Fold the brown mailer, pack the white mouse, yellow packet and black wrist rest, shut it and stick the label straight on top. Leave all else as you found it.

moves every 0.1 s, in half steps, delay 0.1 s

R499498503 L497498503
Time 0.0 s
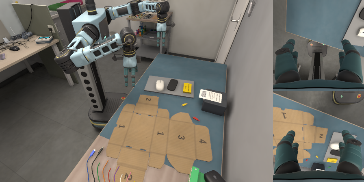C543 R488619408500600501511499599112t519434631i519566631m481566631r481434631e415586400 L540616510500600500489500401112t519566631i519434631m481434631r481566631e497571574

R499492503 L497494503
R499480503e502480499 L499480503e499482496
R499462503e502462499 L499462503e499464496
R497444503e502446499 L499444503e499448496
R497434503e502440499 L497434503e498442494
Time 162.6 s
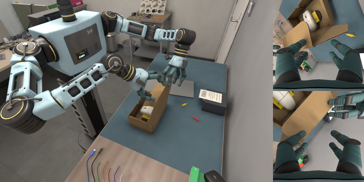C543 R517604362571569512559432543060t519462631i519538631m481538631r481462631e414582316 L540619391475589462579541546059t519538631i519462631m481463631r481538631e522590479

R503500472489454510500
R502500474489454510500
R502502474487454511500
R502502474487454511500
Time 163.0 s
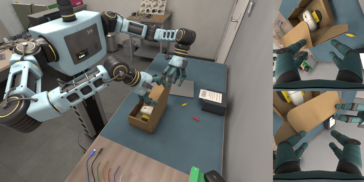C543 R517604358562574526549438562060t519462631i519538631m481538631r481462631e413579316 L540619391475589462579541546059t519538631i519462631m481463631r481538631e522590479

R504502473487454511500
R505502475487454511500
R503504478487454511500
R502506480489454510500
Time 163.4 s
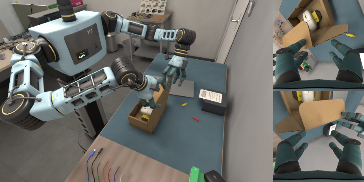C543 R518605354549580535534446577060t519462631i519538631m481538631r481462631e417578317 L540619391475589462579541546059t519538631i519462631m481463631r481538631e522590479

R501508483489454510500
R501510485487454511500 Li500505501
R501514489487454511500
R499516492487454513500
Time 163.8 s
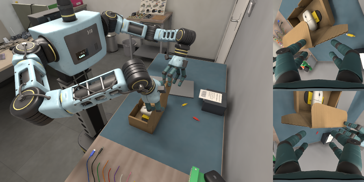C543 R518606351534585540514453587060t519462631i519538631m481538631r481462631e424577320 L540619391475589462579541546059t519538631i519462631m481463631r481538631e522590479

R500530494489460510500
R499552496490470508500
R499562498493482504500 L497504499
R497554499 L497500499
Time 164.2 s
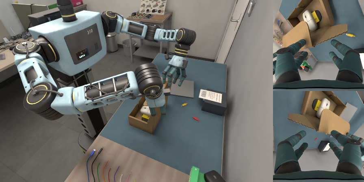C543 R518612350520589541497459591060t519462631i519538631m481538631r481462631e431576324 L540619391475589462579541546060t519538631i519462631m481463631r481538631e522590479

R497536499
L498500501
Li500504500
R498502501500500500500
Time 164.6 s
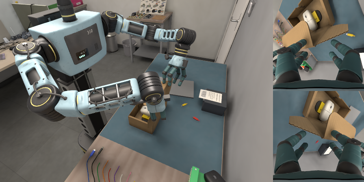C543 R518618349518590541495460591061t519462631i519539631m481538631r481462631e431579325 L540618391476589462579541546058t519538631i519463631m481463631r481538631e522590479

Ri500499500
Li500503500
R498502501502502499500 L498504501500498500500
R492504501509512501500e489502493 L496506506498486507500
R485508501516526503500i500498500 L493510511495474516500i500502500
R481510500521536506500 L490512516492464521500
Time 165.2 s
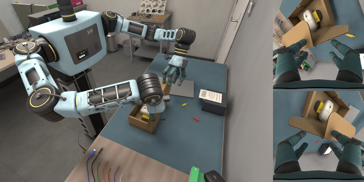C543 R517618349519588543499457590061t519462631i519539631m481538631r481462631e431579325 L540618391475588461576543549058t519538631i519463631m481463631r481538631e522590479

R479512501525538506500i500498501 L489514518492462526500
R482512502530538507500 L489514516490462528500
R482514502533536506500 L490516514489464531500i500501500
R484516503536532507500 L489518510486466534500
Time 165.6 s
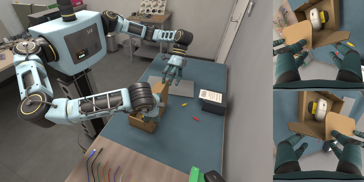C543 R514620349526582550519445581061t518462631i519539631m481538631r481462631e424582321 L538620394472582451557556560059t518538631i519463631m481463631r481538631e520593486

R487518504540530506500i500497500 L490520509484470535500t500501501
R488520508542528505500t501500501 L487522506481472538500e481524538
R486522509543526503500 L485522507481474538500e477526539
R483524514545522502500i500496500 L479524507479476538500e473530540
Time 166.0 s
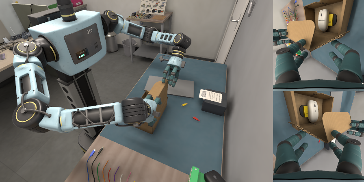C543 R512622350533571563533429563061t518462631i519539631m481538631r481462631e418588320 L536622395465571438535571561061t518539631i519461631m481463631r481538631e517597493

R479526520547520501500 L473526507477480539500i500503500
R476526525548516499500i500495500 L467528509473482540500
R475528525546516498500e456544506 L465528509473484538500t501499500i500504500
R473526526534512489500i500494500 L463528510472488524500
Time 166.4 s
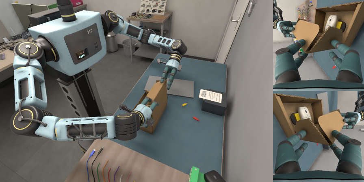C543 R509625353540553575538416538062t519462632i519540631m481538631r481462631e412595320 L532625396459553425511584553062t518539631i519460631m481463631r481538631e512603499

R470526525519508481500 L464528512475492506500i500506500
R470524523503504470500i500493500 L465526514474494485500
R469524521488502464500i500492500 L465526516476496472500i500508501
R469526521481502460500i500491500 L467526515477498461500
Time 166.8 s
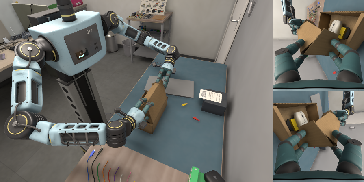C543 R504629357548540578529409528064t519462631i519541631m481538631r481462631e403601321 L527629398462539417508591540064t519538631i519458631m481463631r481538631e505607506

R471526520476502459500t500500499 L469528514480500458500i500510500
R474524517470502468500i500494500m500499500r500502500 L473526513490498457500i500511500
R475520513465504476500t500505500i500492500m500493500r500507500 L475522514501494458500i500512500
R475514508460508486500t500505500i500492500m500492499r500509500 L478516518512490458500i500512500
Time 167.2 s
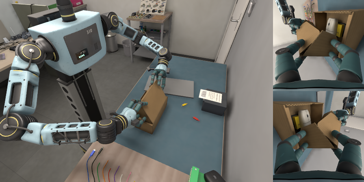C543 R500633359557540572510410542061t519462631i519539631m481538631r481463631e393603321 L522633401471539413529590531062t519538631i519459631m481463631r481538631e499609513

R475510506456510495500i500494500r500506500 L481512519520488460500
R475508506455512498500t500502500m500498500r500500499 L481510519523488461500i500511499
R476508504455514498500t500503500m500496500r500501500e475454481 L483510518523488461500i500509499
R478510503455514492500t500496500i500501500m500504500r500493500 L486512515518486458500i500507499
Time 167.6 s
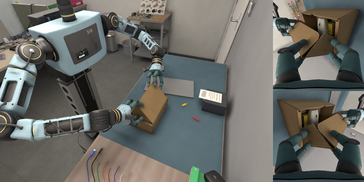C543 R496635360563554556510422562055t519466631i519537631m481534631r481469631e387598318 L519635404488553416547578543057t519538631i519465631m481462631r481538631e499601520

R480514502456512483500m500505500 L487514513508486455500
R482520504460510475500 L487520511500488454500i500505499
R485524505465508469500i500500499m500504499 L487524511493490454500i500504499
R484530508470506466500 L486532509488494456500i500503499
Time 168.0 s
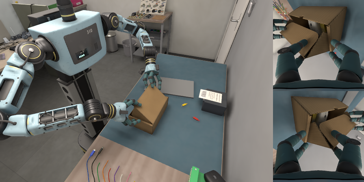C543 R493638360572558537509439579061t519462631i519539631m481538631r481463631e382594317 L518638406508558419561562550056t519538631i519465631m481462631r481538631e498597524

R482534510475504464500 L484538509484496459500i500503500m500499500
R479538513482502470500i500498500m500501500 L481540513487498466500i500502500
R479536513489500478500i500498500 L479540513491500478500i500501500
R482526510 L482528510496500487500
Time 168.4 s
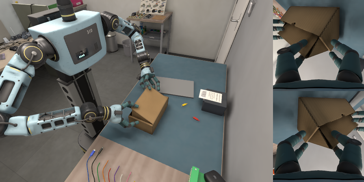C543 R491644361583548528500449586061t519462631i519539631m481540631r481462631e376598320 L516644407522548415572551547056t519538631i519465631m481462631r481538631e490602527

R489514506496500495500m500499500 Li500500501
Li500499501
Rm500498500
Rm500498501 Li500498500
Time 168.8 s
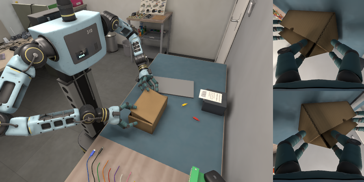C543 R489646362584546527499451587060t519462631i519538631m481540631r481462631e373601322 L514646408523546414574549546057t519538631i519465631m481462631r481538631e485605528

Li500498500m500500501
R498500501504500507500 L498502501504500507500i500497500
R495502504511500520500 L494502502511500520500
R494504506516500530500m500498500 L492504502517498532500
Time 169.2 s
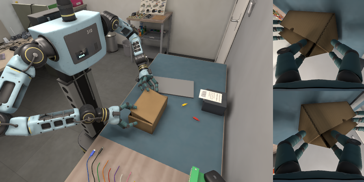C543 R489646362583547528500450586060t519462631i519538631m481539631r481462631e373601322 L514646408522548415573550547058t519538631i519463631m481462632r481538631e486605528

R492506507519500540500 L488506502521498539500i500498500
R490508508522500541500 L489508504524500541500m500500499
R488510508523500543500 L487510504524500541500
R486512509523500543500 L485512507524500541500
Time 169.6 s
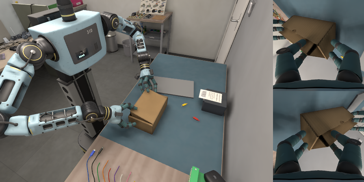C543 R488648363572561534512441580060t519462631i519538631m481538631r481462631e378596319 L512648409511561421561559554060t519538631i519462631m481462631r481538631e493600526

R486514509522498541500 L485512507524500541500
R486518509521498539500 L485518507522502541500i500501500
R487526506519498538500 L487526506521502539500
R491526505516500530500 L489528506516502530500
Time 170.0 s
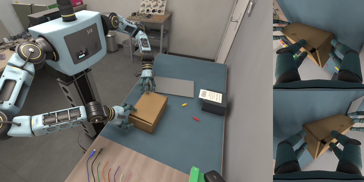C543 R485651364556571542526436572060t519462631i519538631m481538631r481462631e383595318 L510651410495571430546564562060t519538631i519461631m481461631r481538631e498600523

R493520504511500520500 L493518504510500518500m500501500
L494508502
Lm500502500
hold
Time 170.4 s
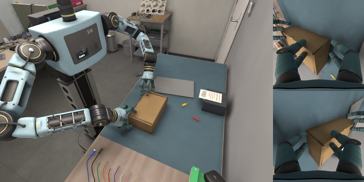C543 R484654365548574547533435568060t519462631i519538631m481539631r481462631e386597318 L509654410487574434539565565060t519538631i519462631m481461631r481538631e499602521

hold
R497468499t500494500i500506500m500505499r500494500 L507458515
R497436499t500488500i500512500m500512499r500487500 L515420527500498500500m500503501
R499410496498500501500m500512499 L532400534496490499500m500501500
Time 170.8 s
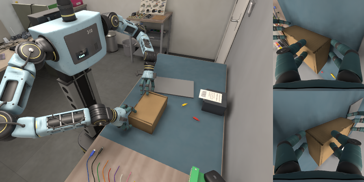C543 R484652365548574547534435568065t519459631i519540631m481540631r481460631e386596318 L509651411487574434539565566060t519538631i519462631m481462631r481538631e499601521

R502406493497498503500i500508500m500508500r500492500 L544410532492478501500
R512418479495496510500 L553436520487466500500m500499500
R527436466493494517500 L558460508485458501500
R538454456491492524500 L557478500483456499500
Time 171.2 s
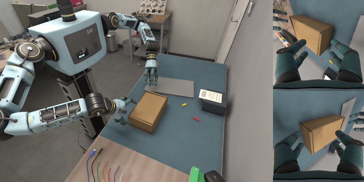C543 R485637363545577546535438570083t519450631i519550631m481550631r481450631e386592316 L517637416497571430530568567060t519538631i519462631m481462631r481538631e500587527

R544466450490490528500 L556486496483454499500
R546472449489490531500e595484502 L555490495483454499500
R544476450488490529500e597478506 L553490495483454499500
R531482465490494520500 L553492495483454499500
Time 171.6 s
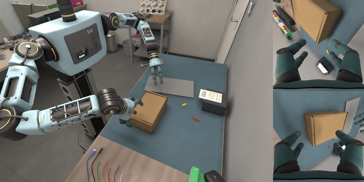C543 R492632354529585544540447575084t519450631i519550631m481550631r481450631e399590315 L527635415516565425512574566060t519538631i519462631m481462631r481538631e499585529

L553492495483454499500
R503496495 L553492493483452499500
R497498499498500501500 L553492493483452499500
L554492493483452499500
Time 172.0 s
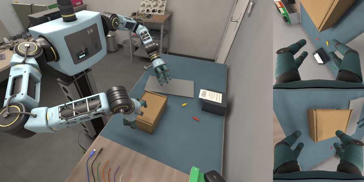C543 R495630351523588541542453578084t519450631i519550631m481550631r481450631e407588316 L537634414535558426495580560060t519538631i519462631m481462631r481538631e497592528

L554494493483452499500
L556494492483452499500
L554492493483452499500
L554492493483452499500
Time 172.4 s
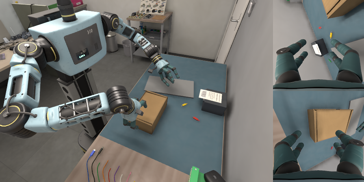C543 R495630351522588541542453578084t519450631i519550631m481550631r481450631e407587316 L547632413554550433481585548060t519538631i519462631m481462631r481538631e491607523

L554492493485452499500
L554494491485452501500
L554492491485454499500
L553494489483454499500
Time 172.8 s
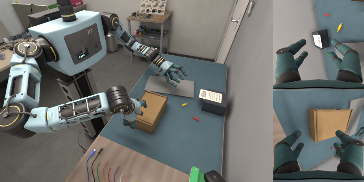C543 R495630351522588541542453578084t519450631i519550631m481550631r481450631e407587316 L557631412571545446469589534060t519538631i519462631m481462631r481538631e486620511

L549492490485456499500
L534494493489468499500
hold
L504498499498492501500
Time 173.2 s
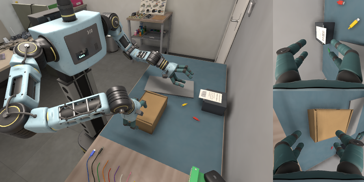C543 R495630351522588541542453578084t519450631i519550631m481550631r481450631e407587316 L565630411582541459464591519060t519538631i519462631m481462631r481538631e483628498

hold
hold
hold
hold
hold
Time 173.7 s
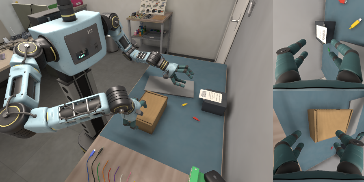C543 R495630351522588541542453578084t519450631i519550631m481550631r481450631e407587316 L565630411582541461463591518060t519538631i519462631m481462631r481538631e482629496

R501498504
hold
hold
hold
R498500501
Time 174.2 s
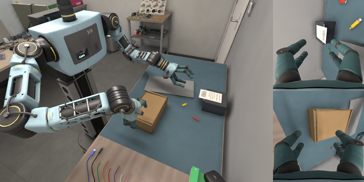C543 R495630351522588541542453578084t519450631i519550631m481550631r481450631e408587316 L565630411582541461463591518060t519538631i519462631m481462631r481538631e482629495

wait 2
L521528493494500489500t500495500i500505500m500505500r500495500
L543558484489500480500
L559582474487502473500t500495500i500505500m500505500r500495500
L560588472486502471500t500495500i500505500m500505500r500495500
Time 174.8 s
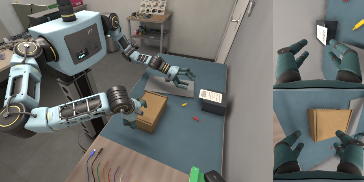C543 R495630351522588541542453578084t519450631i519550631m481550631r481450631e408588316 L570635409585534460469594514052t519534631i519466631m481466631r481534631e481630494

L558578471487502475500t500495500i500505500m500505500r500495500
L554564472491502480500t500494500i500505500m500505500r500495500
L551542470t500494500i500505500m500505500r500495500
L546524472t500494500i500505500m500505500r500495500e524492446
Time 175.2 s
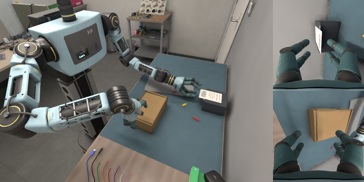C543 R496630351522588541542453578084t519450631i519550631m481550631r481450631e408588316 L581647404589519458483598508041t519528631i519471631m481471631r481529631e477633483

L532510481t500494500i500505500m500505500r500495500
Lt500494500i500505500m500506500r500495500
L504500499t500494500i500505500m500506500r500495500
Lt500494500i500505500m500506500r500495500
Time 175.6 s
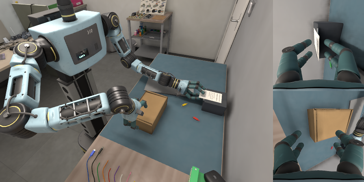C543 R496630351522588541542453578084t519450631i519550631m481550631r481450631e408587316 L586649401589518457484598508028t519520631i519476631m481476631r481524631e480632476

Lt500494500i500505500m500506500r500495500
Lt500494500i500505500m500506500r500495500
Lt500494500i500505500m500506500r500495500
Lt500494500i500505500m500506500r500495500
